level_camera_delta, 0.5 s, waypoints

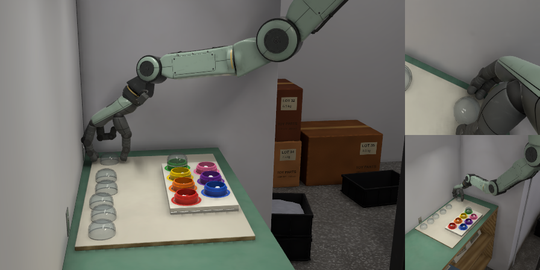R -251 432 1335, 0 100 0, -100 0 6, 59, tips 19 17 149, 31 95 150, 8 96 149, -13 48 80. Base. Camera 464, 0 27 96, 100 -1 0

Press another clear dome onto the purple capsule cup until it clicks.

R500500500500500500488t500505500i500493500m500494501r500500500 B500500500
